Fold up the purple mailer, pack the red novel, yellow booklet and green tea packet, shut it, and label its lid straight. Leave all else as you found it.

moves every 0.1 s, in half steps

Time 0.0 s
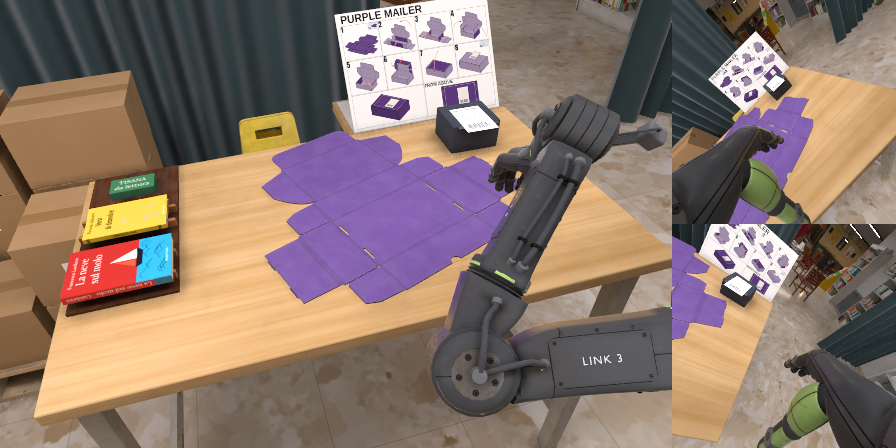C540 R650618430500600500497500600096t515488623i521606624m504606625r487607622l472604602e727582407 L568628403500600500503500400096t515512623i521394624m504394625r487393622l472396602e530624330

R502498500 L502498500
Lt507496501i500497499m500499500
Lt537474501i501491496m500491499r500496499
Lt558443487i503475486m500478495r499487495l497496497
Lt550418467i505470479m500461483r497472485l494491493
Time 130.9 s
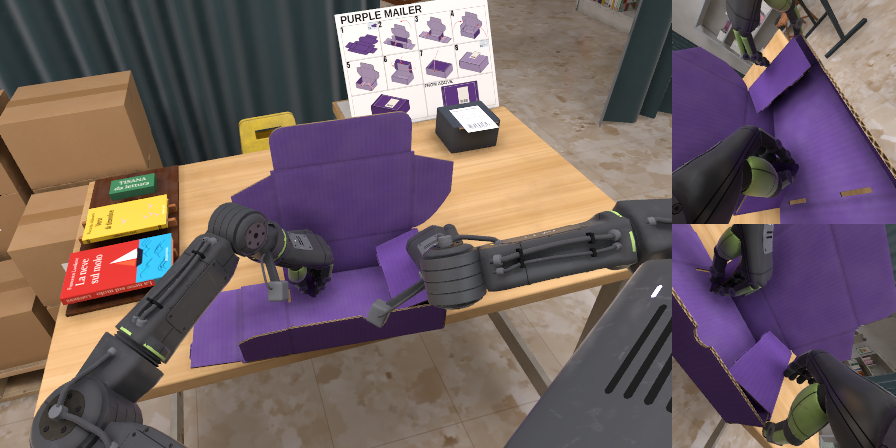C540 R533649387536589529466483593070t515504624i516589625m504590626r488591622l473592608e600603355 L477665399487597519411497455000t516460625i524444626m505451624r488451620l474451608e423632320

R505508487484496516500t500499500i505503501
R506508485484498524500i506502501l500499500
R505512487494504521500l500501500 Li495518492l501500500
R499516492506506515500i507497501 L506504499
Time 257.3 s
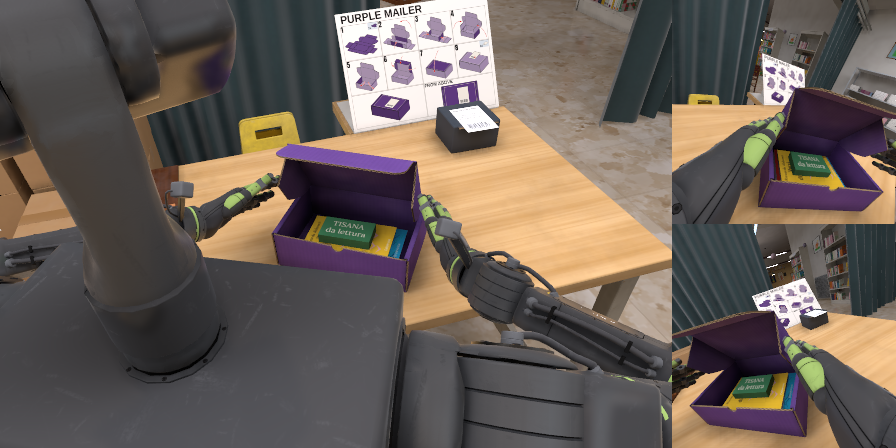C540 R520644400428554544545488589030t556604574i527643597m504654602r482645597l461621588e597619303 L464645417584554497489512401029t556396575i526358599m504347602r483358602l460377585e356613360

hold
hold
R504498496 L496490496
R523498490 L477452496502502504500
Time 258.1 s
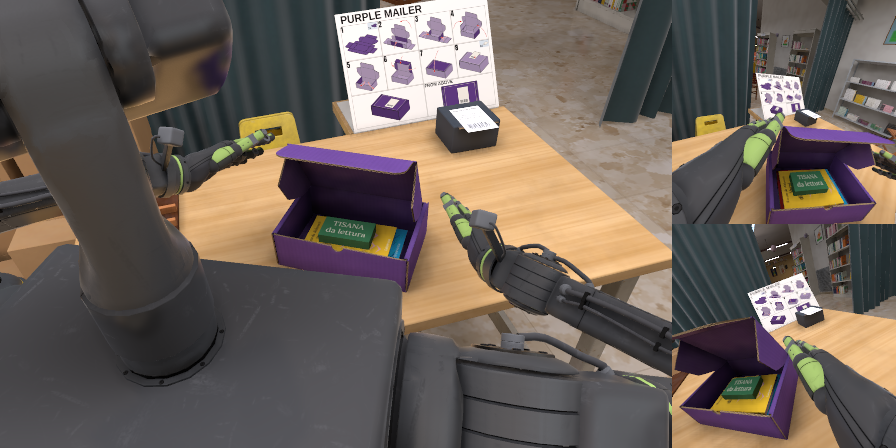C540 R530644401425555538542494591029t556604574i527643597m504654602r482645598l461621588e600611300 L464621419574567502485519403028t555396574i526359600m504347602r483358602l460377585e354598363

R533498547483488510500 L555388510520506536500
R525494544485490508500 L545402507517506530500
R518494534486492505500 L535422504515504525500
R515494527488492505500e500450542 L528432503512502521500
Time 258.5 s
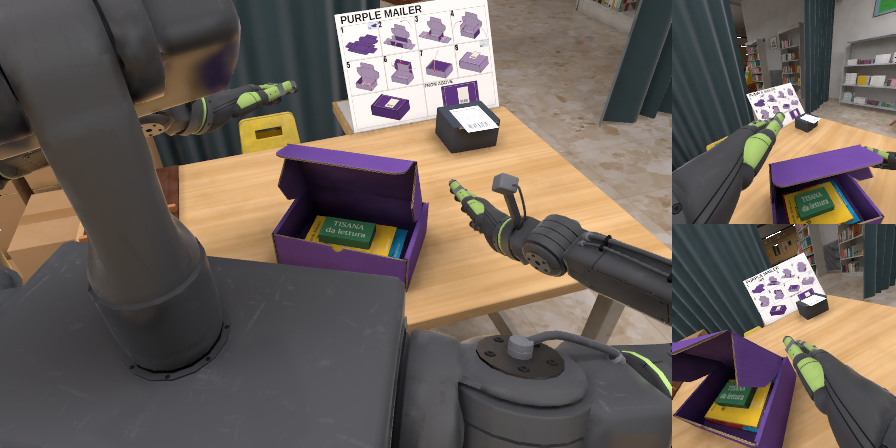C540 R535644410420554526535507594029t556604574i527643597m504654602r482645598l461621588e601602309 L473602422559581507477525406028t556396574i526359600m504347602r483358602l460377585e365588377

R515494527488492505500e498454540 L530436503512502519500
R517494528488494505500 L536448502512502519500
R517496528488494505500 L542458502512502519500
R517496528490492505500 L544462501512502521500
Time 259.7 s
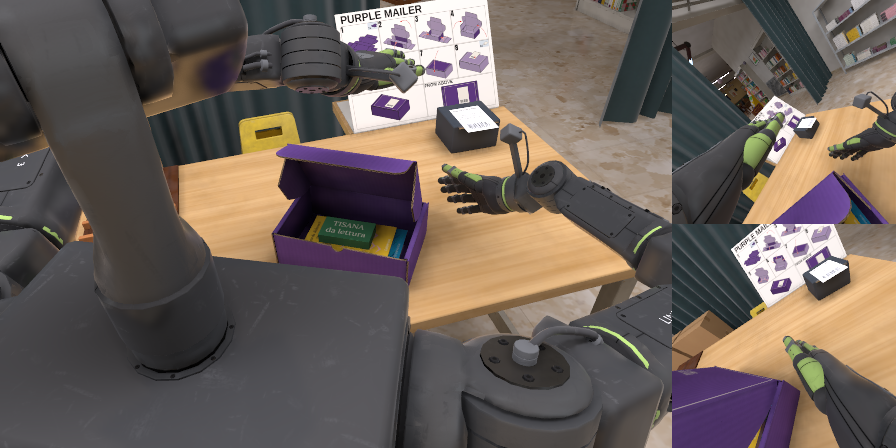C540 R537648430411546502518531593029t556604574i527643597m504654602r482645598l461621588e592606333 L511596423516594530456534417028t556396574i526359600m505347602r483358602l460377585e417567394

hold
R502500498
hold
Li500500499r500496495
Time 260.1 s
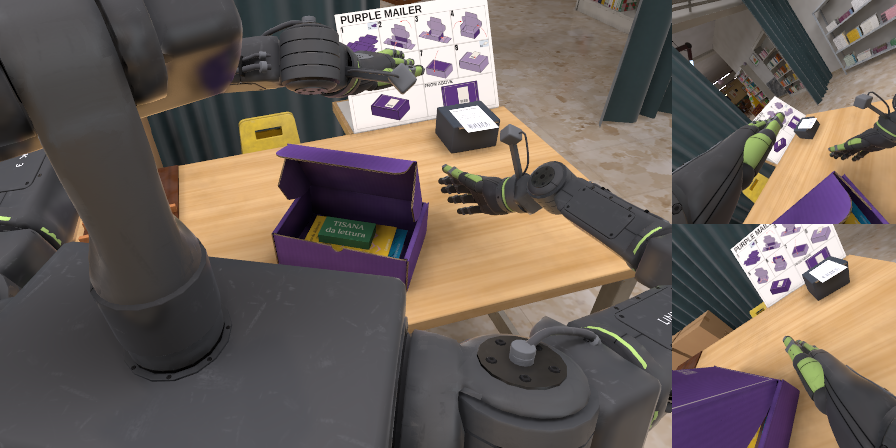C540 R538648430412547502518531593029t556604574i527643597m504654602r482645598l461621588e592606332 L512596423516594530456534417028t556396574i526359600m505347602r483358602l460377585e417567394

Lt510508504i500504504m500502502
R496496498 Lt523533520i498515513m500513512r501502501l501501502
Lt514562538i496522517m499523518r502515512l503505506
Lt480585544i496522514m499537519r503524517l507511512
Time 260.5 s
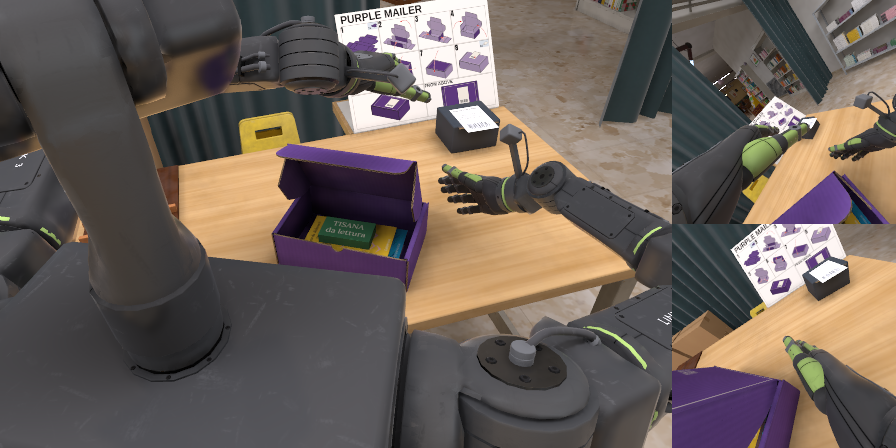C540 R538648430412547502518531593029t556604574i527643597m504654602r482645598l461621588e592606332 L511596423516594530456534417052t577439603i523379617m504365617r484369611l462380589e417567394

Lt441585530i497519510m500529512r503525514l509512512
Lt450555512i499512505m500519505r502517507l508513511
Lt467528499m500510501l505508506
Lt487510497r501505501l502505504
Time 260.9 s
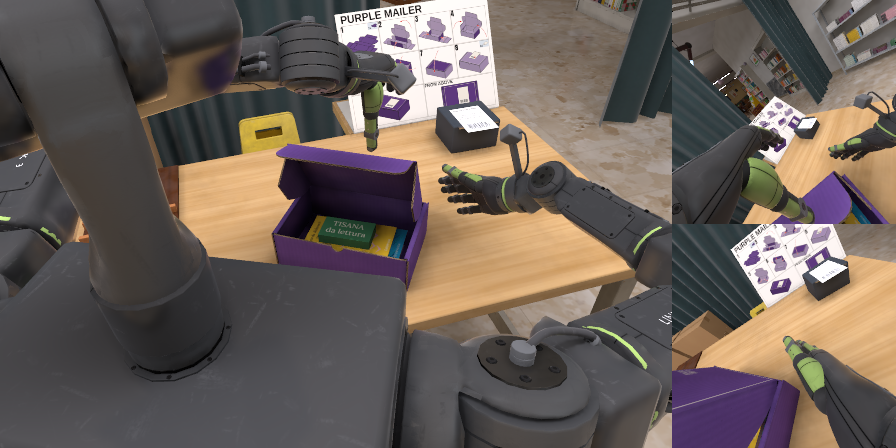C540 R538648430412547502518531593029t556604574i527643597m504654602r482645598l461621588e592606332 L511596423516594530456534417096t520509624i521395624m504392625r487389621l471395602e417567394

Lr501504500
hold
Lr500501500
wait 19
R496498496 L496500498t500498501i500501501m500502501r500501500l500501500
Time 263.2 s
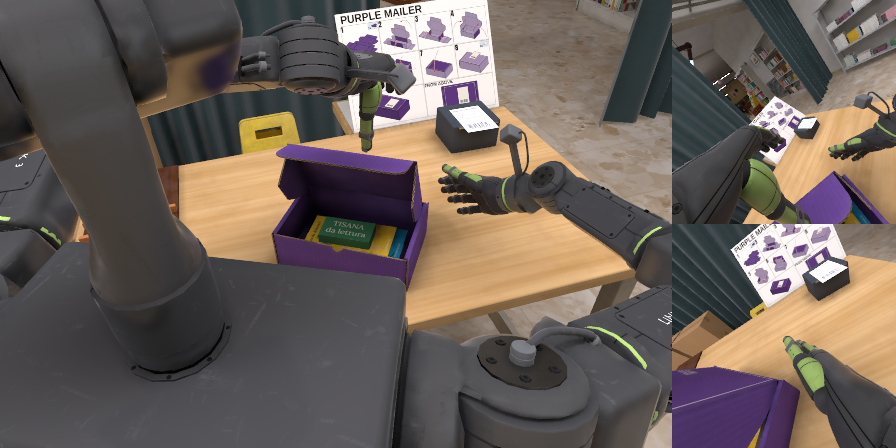C540 R538648430412547502518531593029t556604574i527643597m504654602r482645598l461621588e592606332 L511596423516594530456534417096t515512623i521395624m504394625r488393622l472396602e417567394

R483502492 L498518500t500490501i500510501m500512500r500512500l500509505
R470506487 L498536500i500509501m500512500e500514504
R464508484 L500538500m500505500r500504500
R464506484 L498526500t500497500i500502500m500501500r500502500
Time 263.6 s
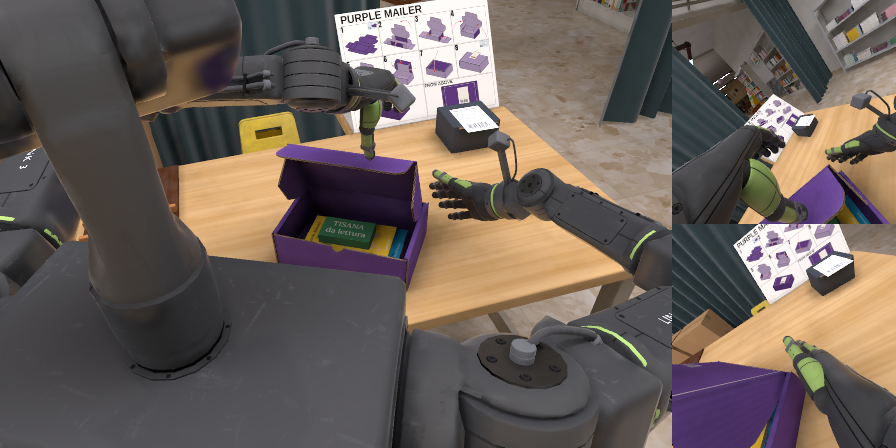C540 R532650427411547502518531593029t556604574i527643597m504654602r482645598l461621588e592605332 L512603424516594530456534417083t515502624i521404625m504404625r488403622l472404607e417569394

R464506484 L498518500i500502500m500501500
R464506484 L498510500
R464506482 L498508500
R468504481 L498510500
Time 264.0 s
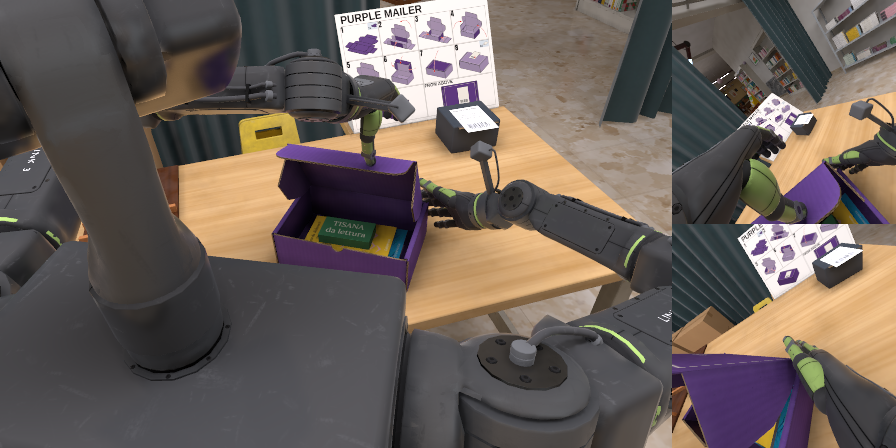C540 R525652424411547502518531593029t556604574i527643597m504654602r482645598l461621588e592605332 L512606424516594530456534417080t516501624i521406625m504405625r488405622l472405607e417571395

R478500486 L497518494496500502500t499500500
L495526488492500505500
L493530487490500505500
L493530487490500505500
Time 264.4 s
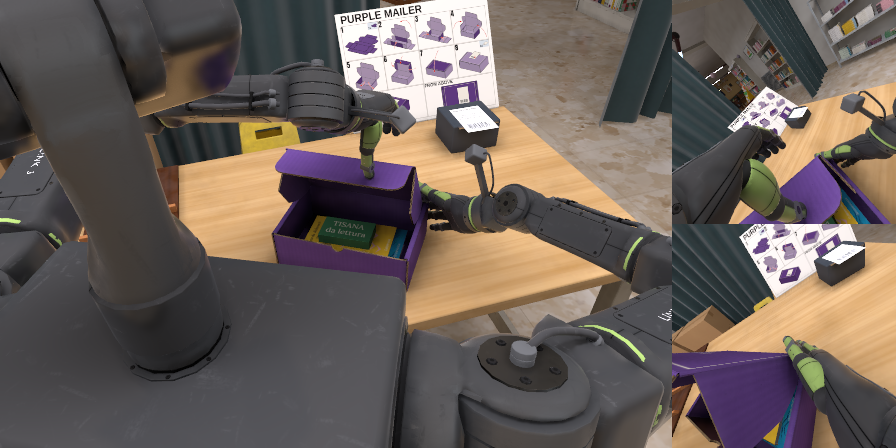C540 R523652423412547502518531593029t556604574i527643597m504654602r482645598l461621588e592604332 L511612421513596525455528415080t515501624i521406625m504405625r488405622l472405607e417573395

L493530489492500505500
L495532490492500503500
L495532492492500503500
L495532492492500505500e504512502
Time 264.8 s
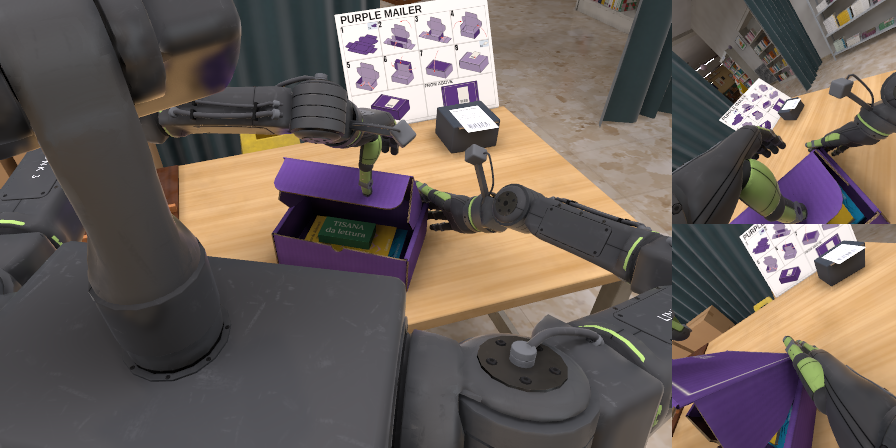C540 R523652423412547502518531593029t556604574i527643597m504654602r482645598l461621588e592604332 L510619419510598519454521414081t515502624i521406625m504405625r488405622l472405607e418577396

Re498494504 L495534494494500505500e504510500
L498534498494500503500e504514502
L498534500494500503500e504516502
L498534500494500503500t499497501
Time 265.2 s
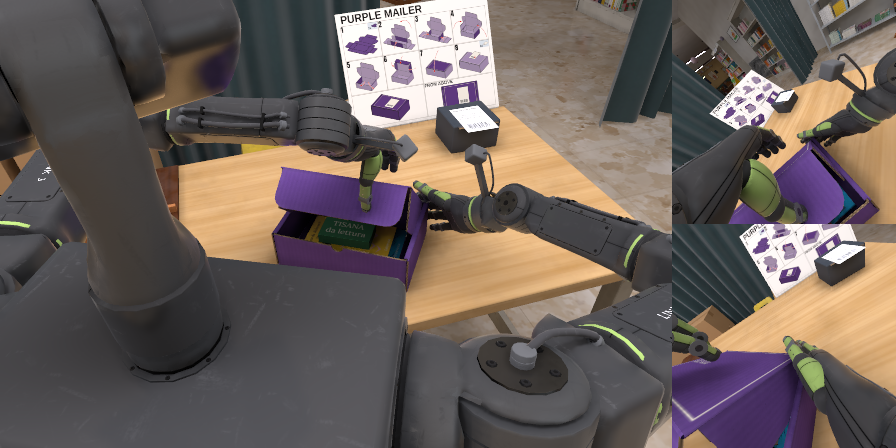C540 R523652423412547502518531593029t556604574i527643597m504654602r482645598l461621588e592603332 L510626419507599514454515413083t515503624i521406625m504405625r488405622l472405607e419579396

L500534502494500503500
L501534506494500503500t499495501
L501534508496500502500t499494501
L501534510494500503500t499493501
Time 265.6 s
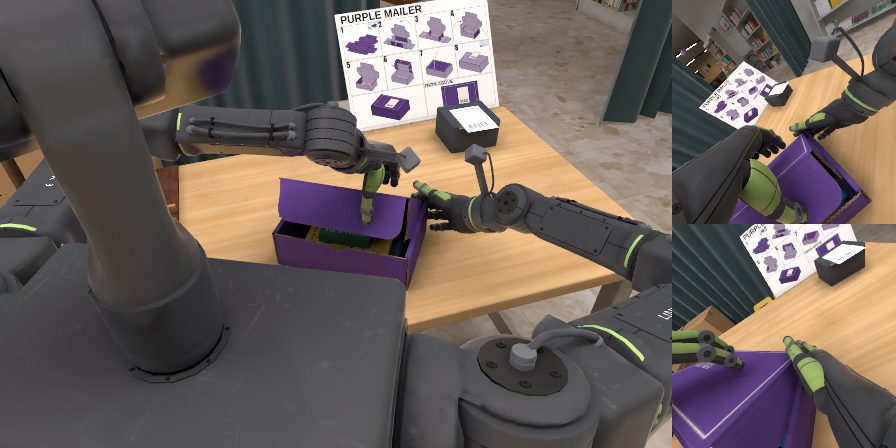C540 R523652423412547502518531593030t556604574i527643597m504654601r482645597l461621588e592604332 L510634420504599509454510412084t515504624i521406625m504405625r488405622l472405607e420583396

Rr500501499 L503532512488500505500t499492501
Rr500501499 L503530514483500508500
Rr500501499 L503518510488500505500t500491501
Rm500499501r500499501 Lt500491501
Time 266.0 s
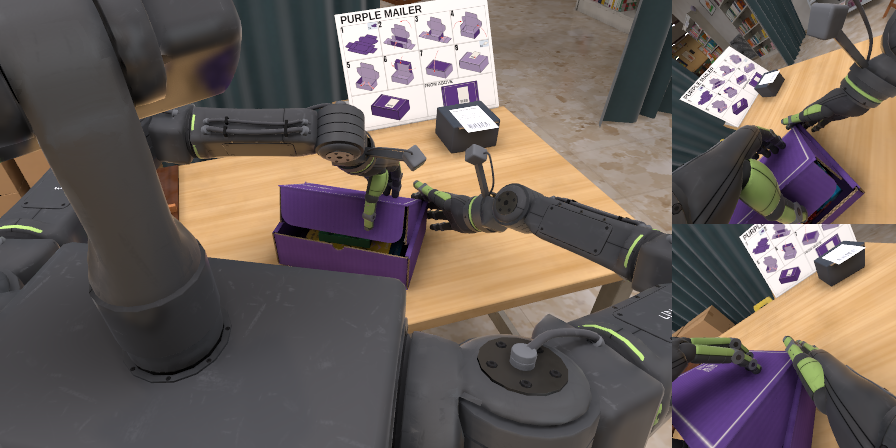C540 R523652423412547502518531593030t556604574i527643597m504654601r482647596l461621588e592604332 L511639421500600499454499411083t514503624i521406625m504405625r488405622l472405607e423586396

L498498502502500500500t500490501
hold
Rr500500499
Rm500499501r500499501 Lt501491500
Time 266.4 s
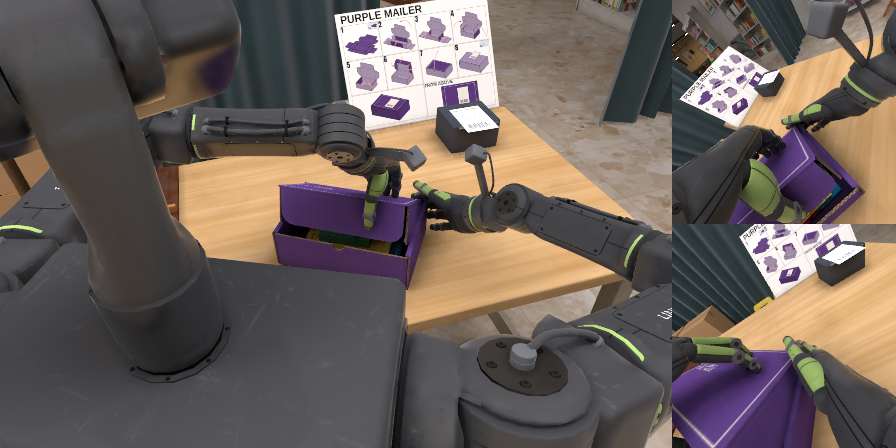C540 R523652423412547502518531593029t556604574i527643597m504653602r482645597l461621588e592604332 L511639421500600499454499411081t514502624i521406625m504405625r488405622l472405607e423586396

hold
Rm501499502l500499501 L498504504506500497500
Rl499502497 L499514506510498495500t501492501
L496520502513496493500
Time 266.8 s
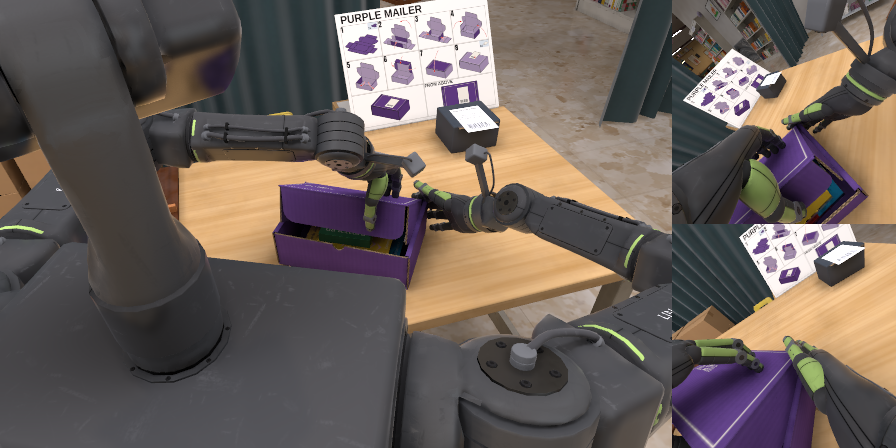C540 R524652423412547502518531593030t556604574i527643597m505654601r483645598l461620589e592604332 L511641422501600504454504411080t515500624i521405625m504405625r488405622l472405607e423587396

L494524497515496490500e490510501
Rm500499501e498504502 L491526489519498490500e486516501
L490526485521500490500t500493501
Rl500502497 L491520489517500490500
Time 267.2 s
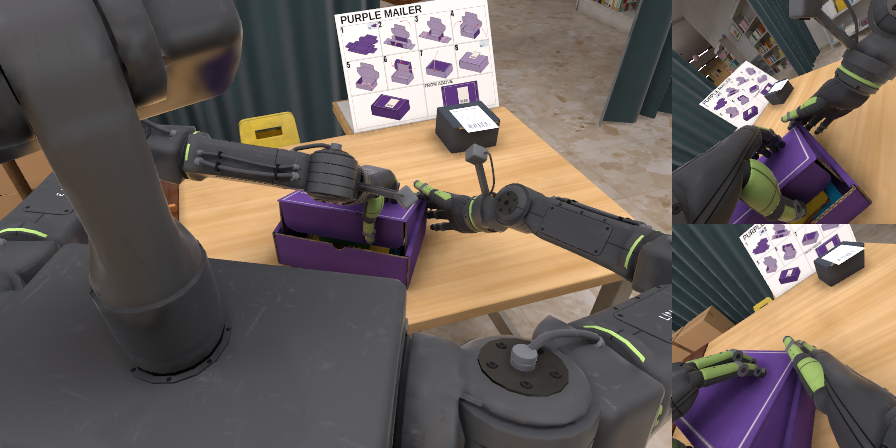C540 R524652423412547502518531593030t556604574i527643597m505654601r483645598l460621588e592604332 L510646420508598518456519413080t515499624i521403625m504403625r488405622l472405607e420590396

Rm500498502 Lt500495501i500503501m500503500
Li500504501
Rm500498502 L498500498m500504501
Lt499496501i499505501m500505501
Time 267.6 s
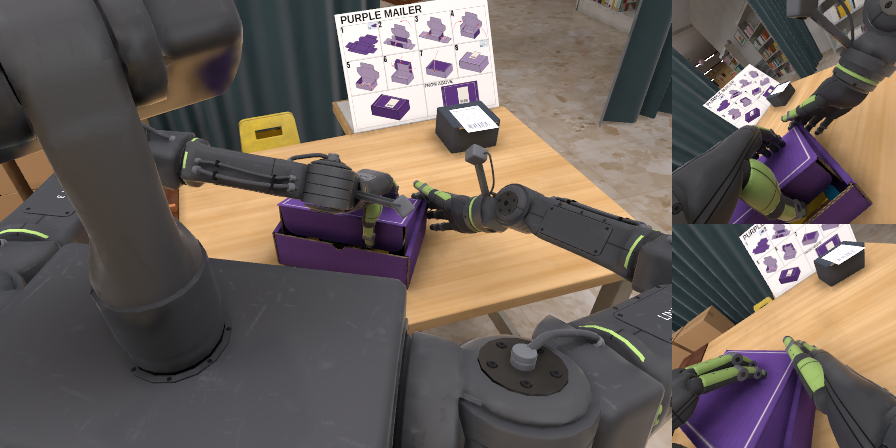C540 R523652423412547502518531593029t556604574i527643597m505653602r483645598l461620589e592604332 L510646420509598520456522413081t516499625i522404625m504403625r488405622l472405607e419592396

R506496499 L491500495494500503500
R518490502 L483498492488500505500i499505501m500505500
R529486505m500500501 L476496486483500510500t499496500i500504501m500503500r500505500l501503501
R533486507m500501499 L474498485479500512500t500492500i500506501m500504500
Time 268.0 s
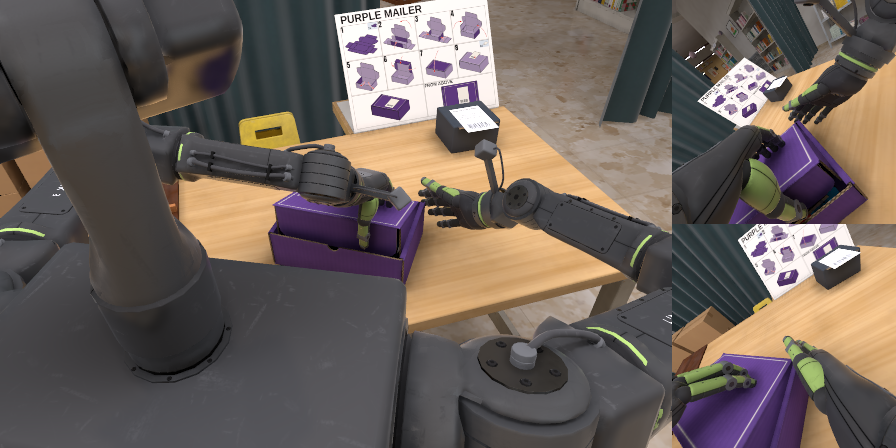C540 R528650424411547502518531593029t556604574i527643597m505653603r483645598l461620589e593604331 L507645418506599512455513412085t515501625i521402625m504401625r488407622l472407608e418590396

R525488505 L480506486471500515500t500493500
L487516487464500520500t500491501
L493524489466500520500t500490501i499509501e522494500
L493524493477500512500t500488501
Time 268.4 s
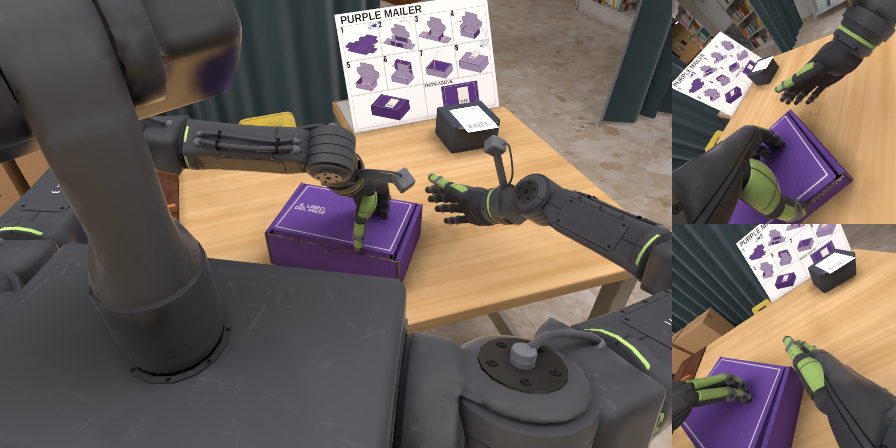C540 R530649424412547502518531593029t556604574i527643597m505653602r483645598l461620589e593604330 L505648416496600493455491411077t516495625i521407626m504401625r488409622l473408608e420588396

L495520494t500489501i500508501m500509501r500496500l500497499
Lt499508499i500497500m500504501
Lt499510499i500496499m500504501l500497499
L495510494i500496499m500505501
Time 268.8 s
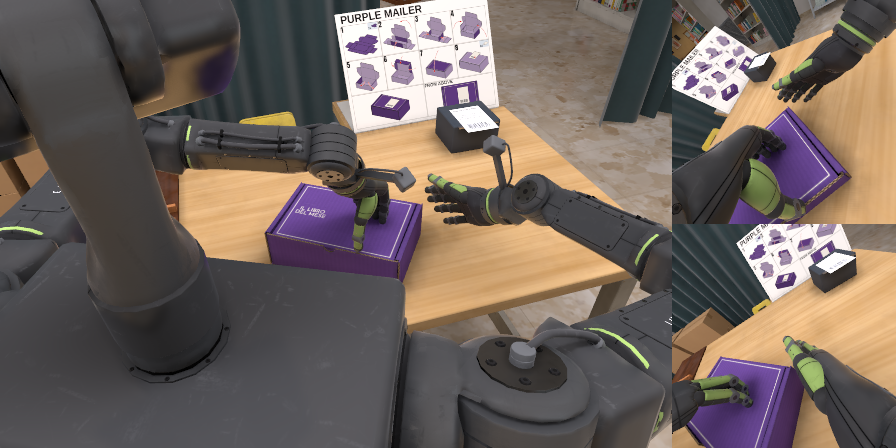C540 R530649424412547502518531593029t556604574i527643597m505653602r483645598l461620589e593604330 L505648416495600491455490411079t515499625i521407625m504402624r488406622l473404607e420588396

Li500496499m500507501
Li500499500
Lm500507502
R496498498 Li500501500m500508502
hold
R496496500 Lm500509502
hold
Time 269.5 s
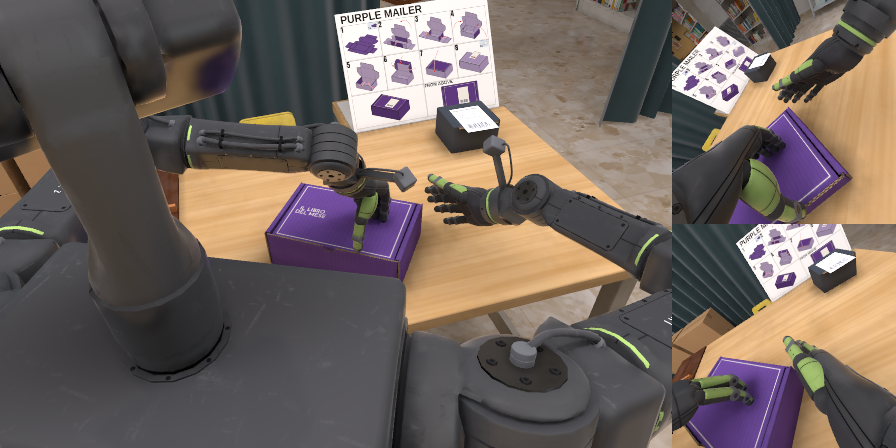C540 R530649424411547502518531593029t556604574i527643597m505653602r483645598l461620588e593604330 L506648416495600492455491411081t515500625i521406625m504403625r488406622l473404607e420588396

Lm500509502
R504494496 L495508492t500508500i500493501m499502502r500492500l499494497
R525474487 L495494492t500512498i500489499m499495502r500491500l500492496
R548456479502500498500 L493478493m500493502r500492500l500493496
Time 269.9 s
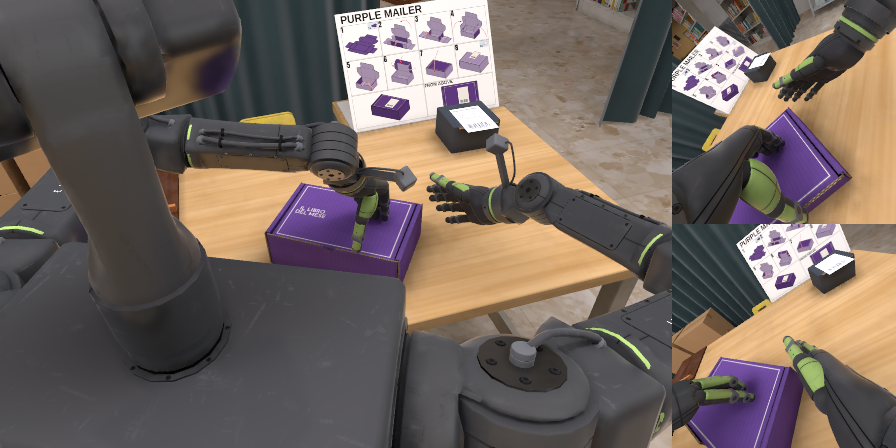C540 R532647423412547502518531593029t556604574i527643597m505653602r483645598l461620589e594603329 L505647416495599491455490411093t515507624i521398625m504402627r488399622l472400605e420588396

R572454476509504487500 L496464496496504502500i500496499m500493501r500494500
R586462475516506476500e527462449 L496458498498512500500m500495499
R594470476523510467500 L494464499498526500500m500497498
R600474477528512461500 L494468499496538500500
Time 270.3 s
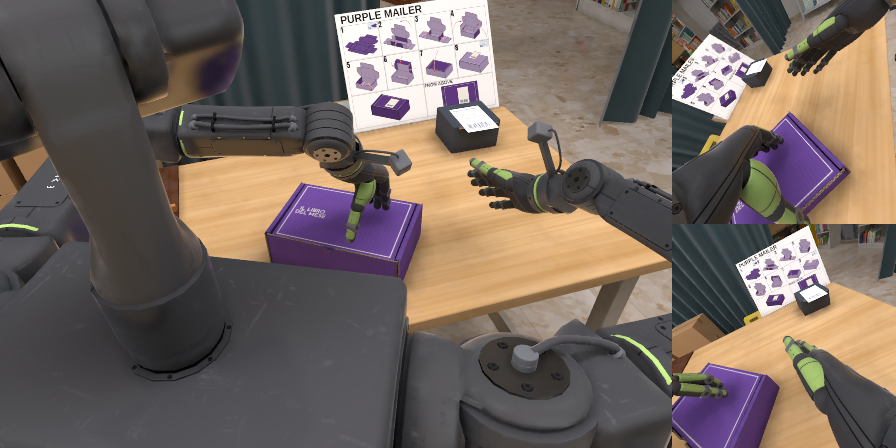C540 R551640419420559512526517595029t556604574i527643597m505653602r483645598l461620588e600596317 L505640415493599490447488416096t515512623i521394624m504394627r488393622l473399604e418585396

R602478475528512459500 L494470499496542498500
R602480475528510459500 L494470501498542498500
R602480475528510461500 L492472501498544500500e486492499
R604480477528512461500 L492472499498544500500e488494499
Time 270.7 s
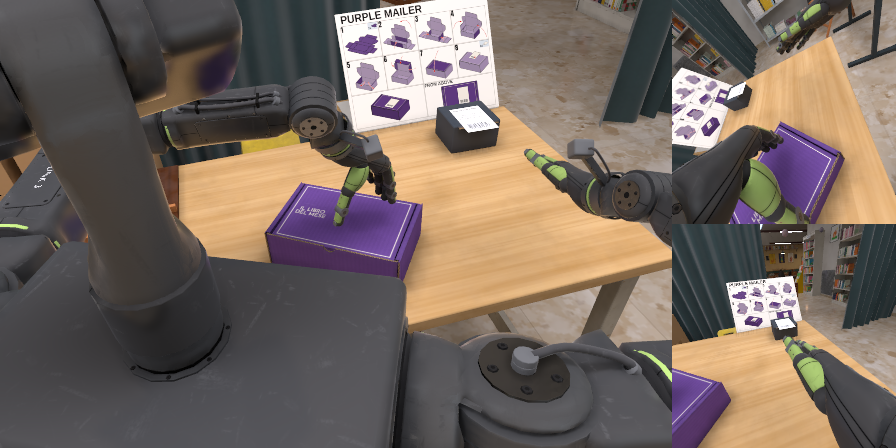C540 R575636415443575532535487593029t556604574i527643597m505653602r483645598l461620588e603592302 L504634416490599490423486438096t515512623i521394624m504394626r488393622l473399604e414583396

R602480477528512461500 L494470499498542498500e490496499
R588484477524510463500 L494474499498538498500
R553488486516508476500 L496482500498524500500
L496494498
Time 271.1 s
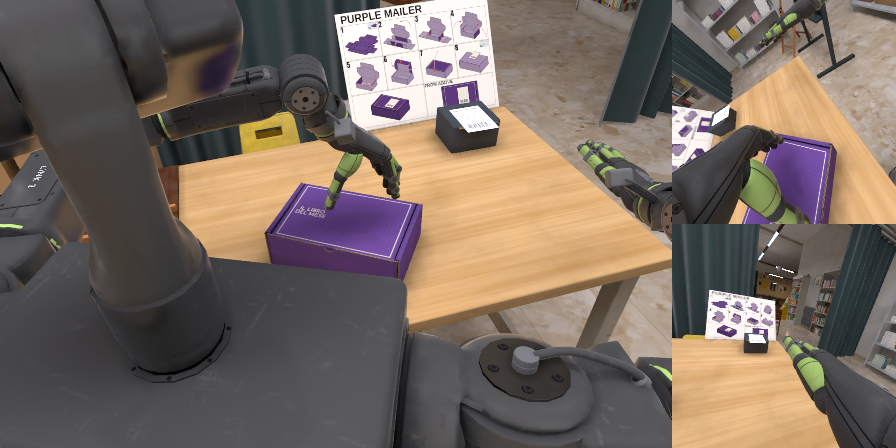C540 R594633412465580549536463586029t556604574i527643597m505653602r483645598l461620588e604591293 L503630416489599492410486459096t515512623i521394624m504394626r488393622l473399604e413583396

R498498500 L496498500500502500500
Ll499497498
L498498498
hold
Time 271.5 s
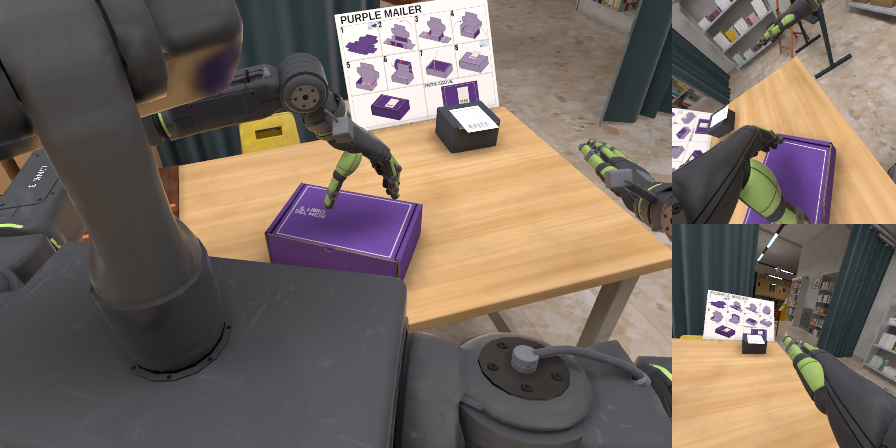C540 R594634412465580549536463586029t556604574i527643597m505653602r483645598l461620588e604591293 L503630416489599492409486460096t515512623i521394624m504394626r488393622l473399604e413583396

hold
hold
L496498498
hold
hold
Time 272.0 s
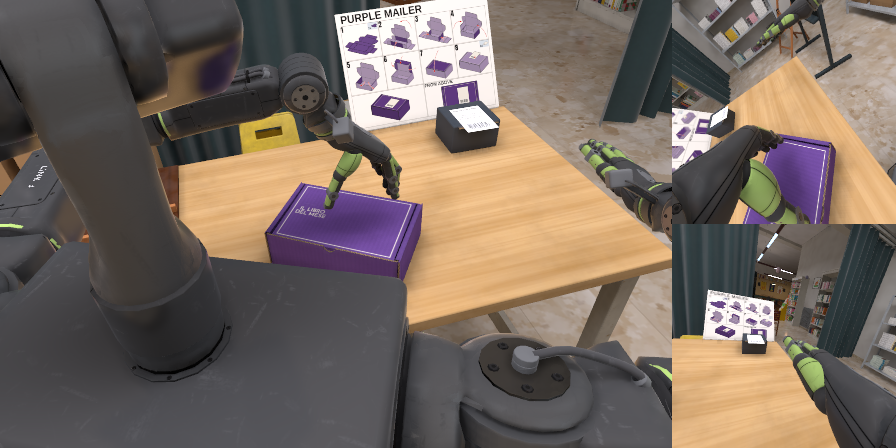C540 R594634412465580549536463586029t556604574i527643597m505653602r483645598l461620588e604591293 L503630416488599492409486460096t515512623i521394624m504394626r488393622l473399604e412583396

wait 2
Rt514488507i499494507m500497504r500499501
Rt523461524i497485515m500487512r501492507l500502498
Rt509432541i495470523m499472518r503481516l504496505
Rt471413543i496470519m499466517r504474518l508489511
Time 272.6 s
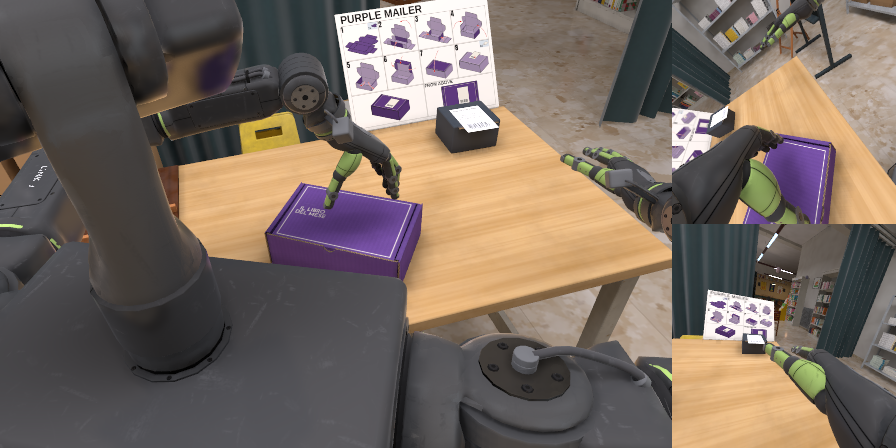C540 R594634412465580549536463586049t577569597i524628612m504639615r484636606l462620589e604591293 L503630416488599492409486460096t515512623i521394624m504394626r488393622l473399604e412583396

Rt441420526m500468510r504472516l510485513
Rt453451509i499490504r502481509l507490508
Rt471476498r501490504l503495504
Rl501497502
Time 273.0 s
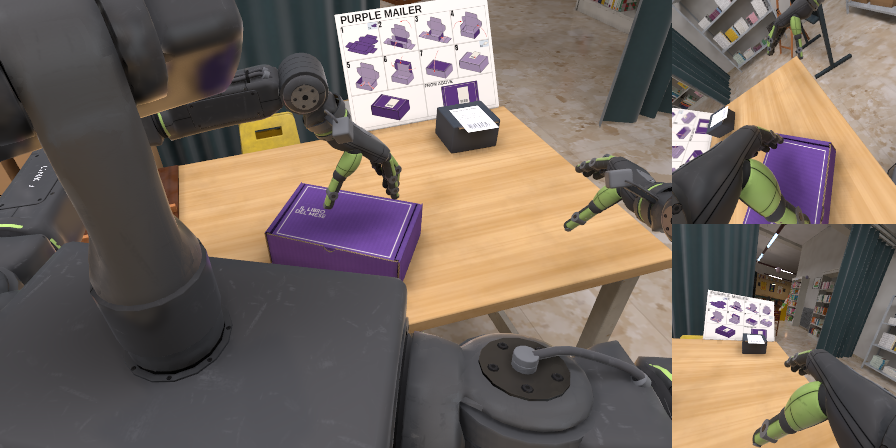C540 R594634412465580549536463586096t521492625i521606624m504607625r487608622l471606601e604591293 L503630416488599492409486460096t515512623i521394624m504394626r488393622l473399604e412583396

Rt494496499
hold
hold
hold
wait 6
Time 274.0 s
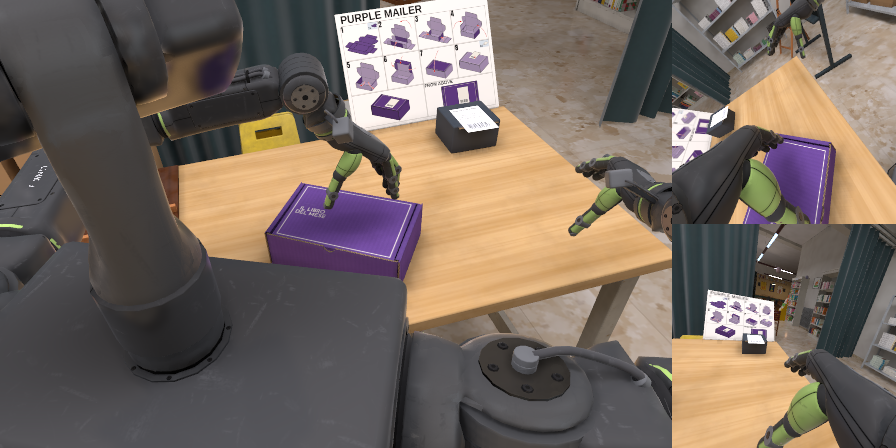C540 R594634412465580549536463586096t515488623i521606624m504607625r488607622l472604602e604591293 L503630416488599492409486460096t515512623i521394624m504394626r488393622l473398604e412583396

hold
hold
hold
hold
B501498504
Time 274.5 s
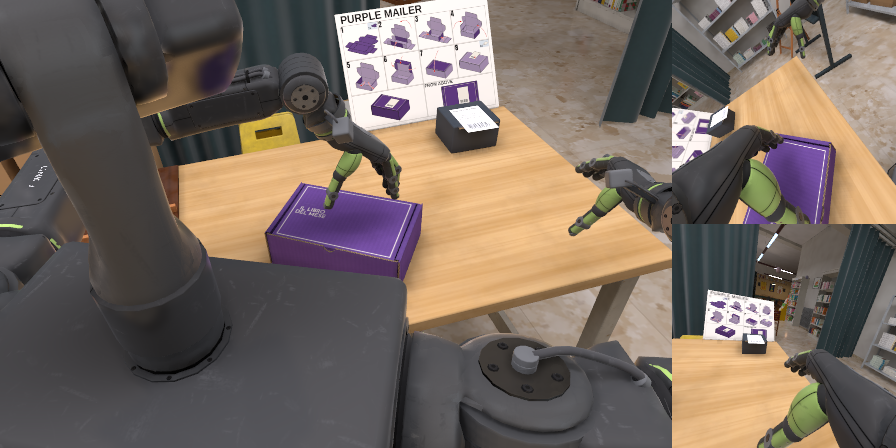C540 R594634412465580549536463586096t515488623i521606624m504607625r488607622l472604602e604591293 L503630416488599492409486460096t515512623i521394624m504394626r488393622l473398604e412583396

B502492515
R498498498 L500498498 B505483531
B507474546
B510467558
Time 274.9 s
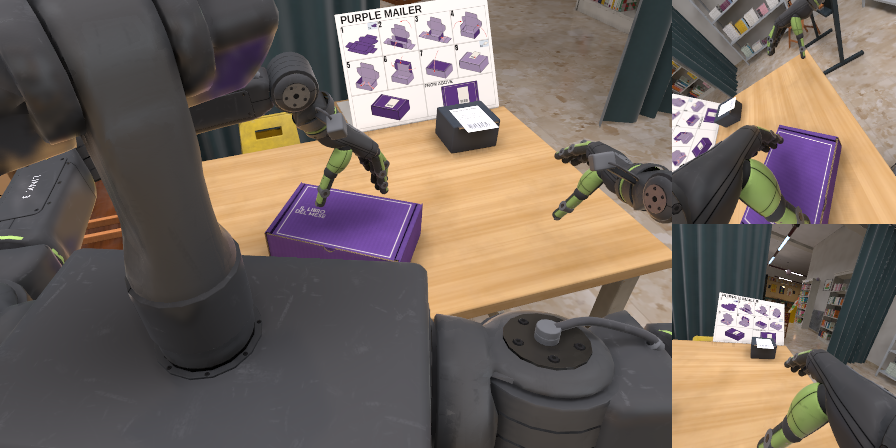C540 R589633425460580545527463589096t515488623i521606624m504607625r488607622l472604602e610591305 L498629419490599491414486451096t515512623i521394624m504394626r488393622l473398604e411583392

B511463566
B513461570
B512462569
B512465565
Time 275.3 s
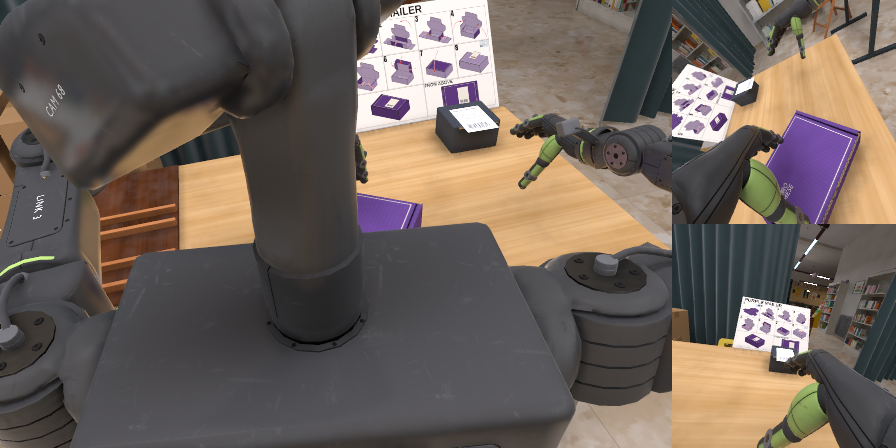C540 R578634449452580536508463593096t515488623i521606624m504607625r488607622l472604602e623591335 L490630425491599488426486434096t515512623i521394624m504394626r488393622l473398603e410583380

B510469558
B508475546
B505483531
B502492514
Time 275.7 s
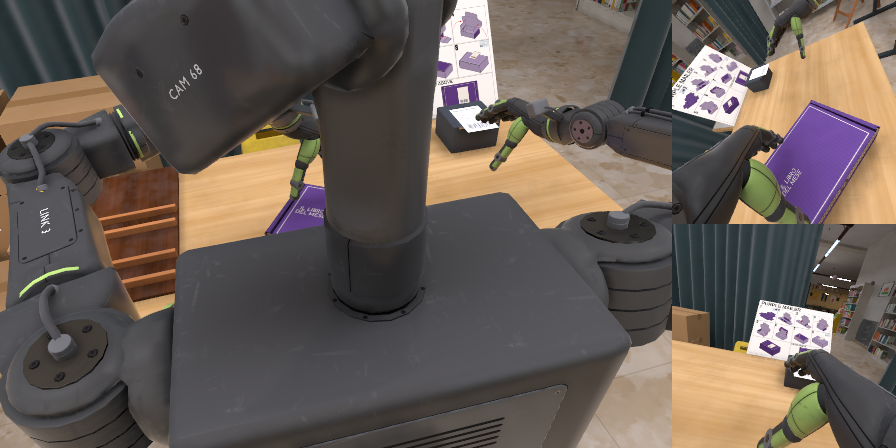C540 R569634463448580530496463593096t515488623i521606624m504607625r488607622l472604602e627591358 L484630428493599487434486426096t515512623i521394624m504394626r488393622l472398603e410583372

hold
hold
hold
hold
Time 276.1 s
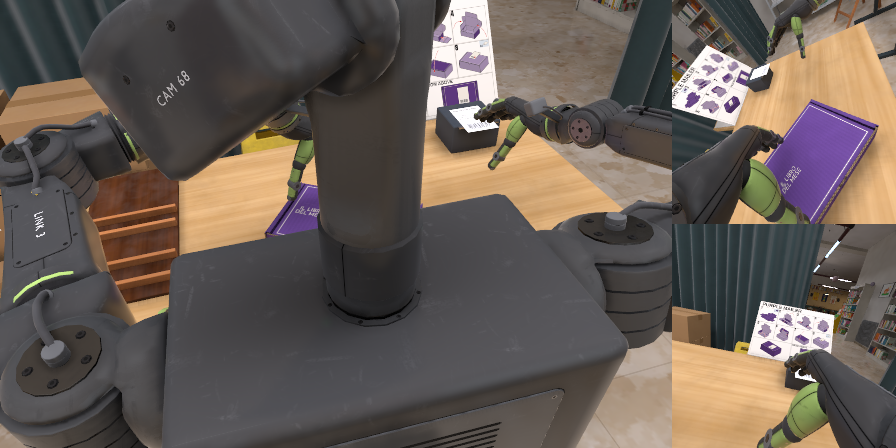C540 R568633462448580530496463593096t515488623i521606624m504607625r488607622l472604602e627591358 L483629427493599488434486426096t515512623i521394624m504394626r488393622l472397603e410583372

hold
hold
hold
hold
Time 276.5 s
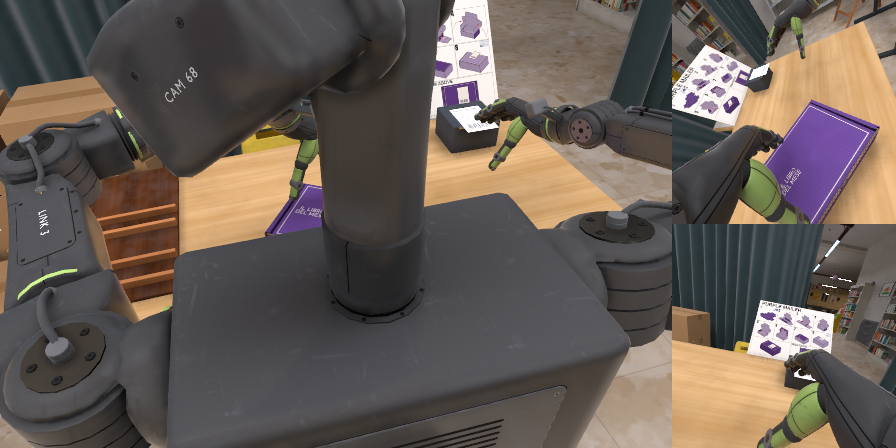C540 R568634462448580530497463593096t515488623i521606624m504607625r488607622l472604602e627591358 L484630428493599488434486426096t515512623i521394624m504394626r488393622l472397603e410583372

hold
L500498498
hold
hold
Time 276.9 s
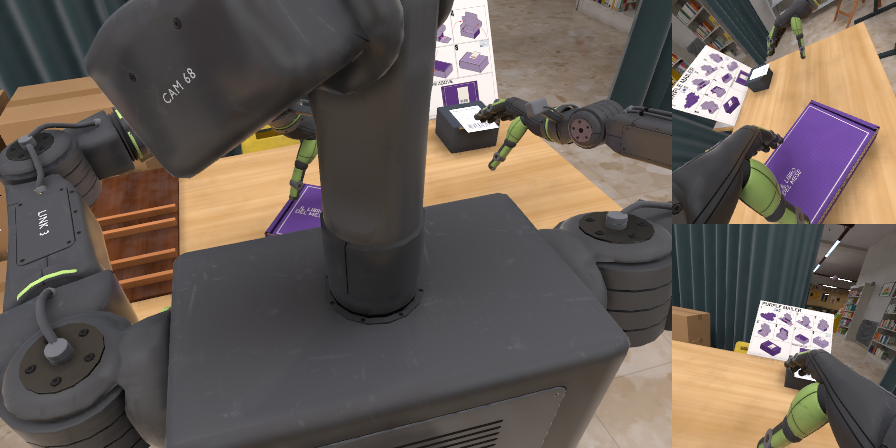C540 R568634462448580530497463593096t515488623i521606624m504607625r488607622l472604602e627591358 L484630428493599488434486426096t515512623i521394624m504394626r488393622l472397603e410583372

hold
hold
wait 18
R505504512510502495500t500517502i500483502m500487501r500488500l501492504 L490500503500508500500
R511510527519506490500r500487500 L483502508500516498500
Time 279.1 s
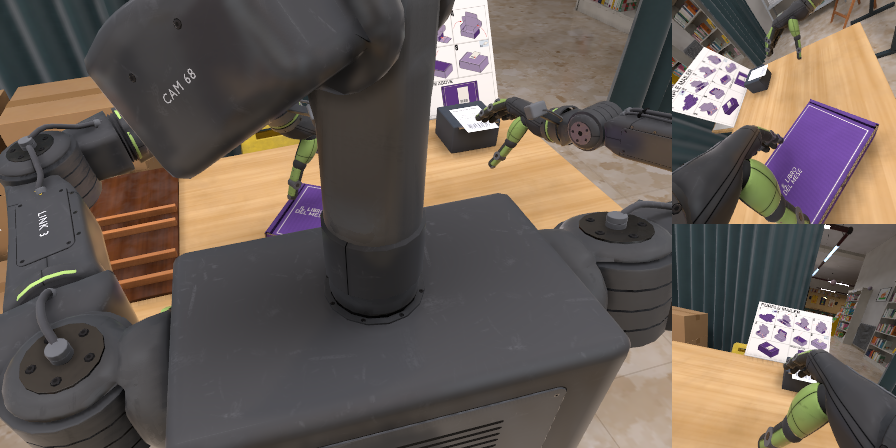C540 R570634464450580534497459591086t515497625i521596626m504600625r488600622l472600604e627591359 L483630429492599488432486428096t515512623i521394624m504394626r488393622l472397603e410583372

R509516531521506488500t500514500i500486500m500488500r500489500 L479502510500520498500
R507514531523504488500t500509500i500489500m500489500r500489500l500494503 L477502510500520498500
R512514533525506485500t500510500i500489500m500488500r500489500l500484503 L477502508498520498500
R516516537527508485500t500513500i500488500m500488500r500489500l500481503 L477502508498522500500
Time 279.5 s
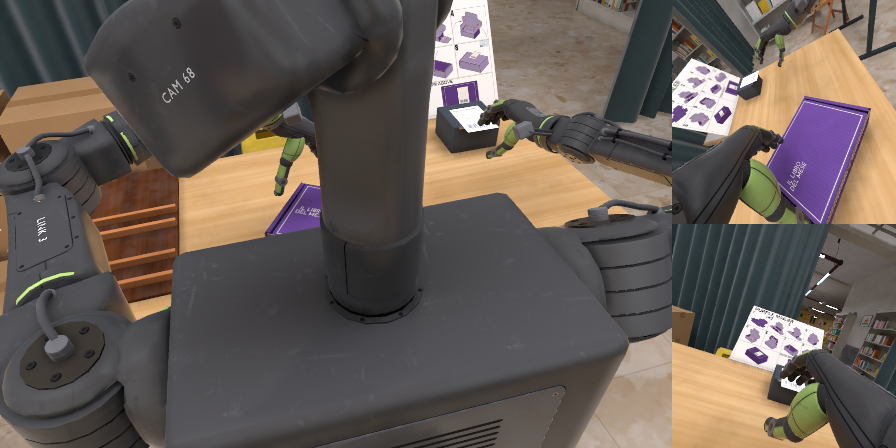C540 R572638473459577549495444583056t515511625i521580626m504585626r488586622l472585609e625599361 L478631431492599488421486440096t515512623i521394624m504394626r488393622l472397603e409586372

R518518540529508485500t500511500i500488500m500488500r500488500 L475504513500526500500
R519520544530508483500t500509500i500495500m500488500r500488500l500490500 L473504515500528498500
R522524558538510478500t500507500i500495500m500495500r500489500l500497500 L466506518498532498500
R527530568544512475500t500503500i500497500m500494500r500494500l500497500 L458506521498538498500
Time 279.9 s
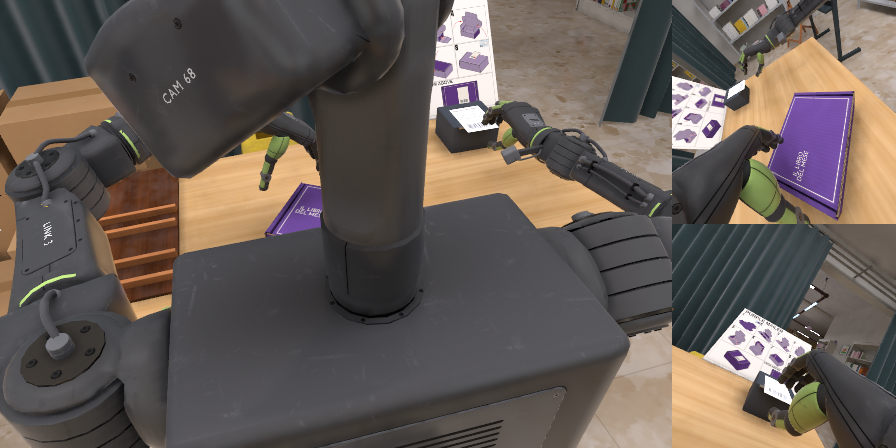C540 R577643485473567569491426567034t515523625i521571626m504573626r488572622l472574610e617619363 L471633435490599489410486459096t515512623i521394624m504394626r488393622l472397603e410589372

R523538566536510480500t500501499m500498499r500497500l500498500 L454506525500544496500
R510536559525508487500t500507498i500495499m500496499e404576540 L455508527500546498500
R496526555513504493500t500503499i500498499m500499499e419538549 L454508525500544498500
R489524545t500507499i500497499m500499500e437512549 L458506523500540498500
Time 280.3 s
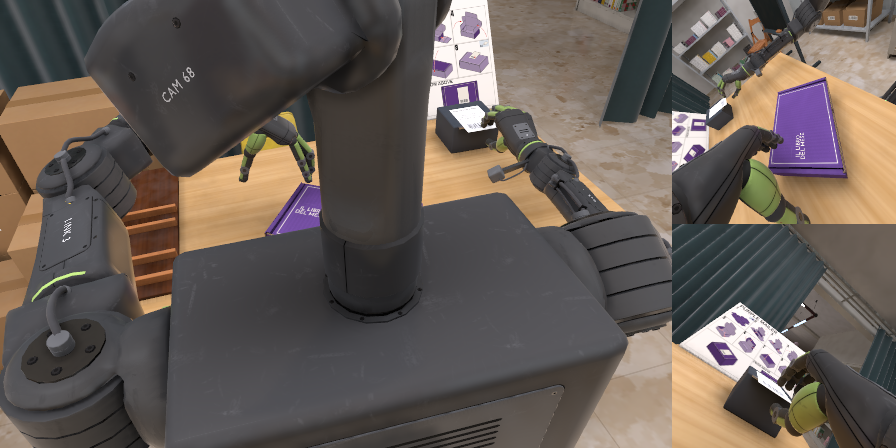C540 R579651498481558580486418556026t515527623i521567625m504569625r488570622l472572610e598636371 L461635441489599492401488489096t515512623i521394624m504394626r488393622l472397603e417591376

R491508527t500497501i500502501 L473504511500526498500
L492500501500510500500
hold
hold
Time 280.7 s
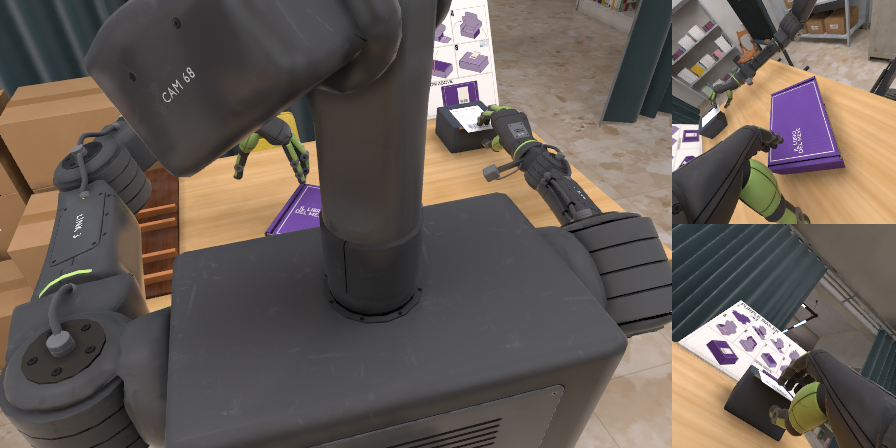C540 R578652500481557580486418556029t515525624i521569626m504569625r488570622l472572610e594636375 L460635442489599493401488497096t515512623i521394624m504394626r488393622l472397603e422590377

hold
hold
L496498498
L496498498
